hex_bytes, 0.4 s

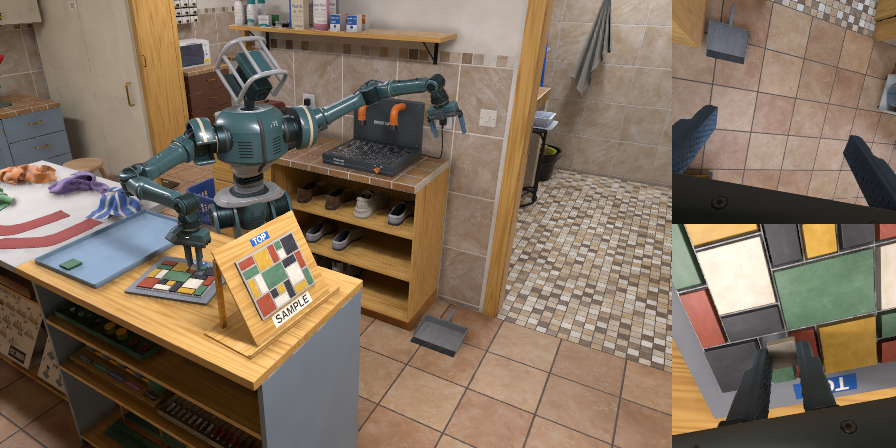R -458 841 1441, 0 100 0, -97 0 24, 23. L 454 573 2013, 36 93 5, 80 -28 -53, 110. Base. Camera 1756, 0 44 90, 100 0 0

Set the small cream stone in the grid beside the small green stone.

7DE7AE828800800800D5B800800800800800800000800800800
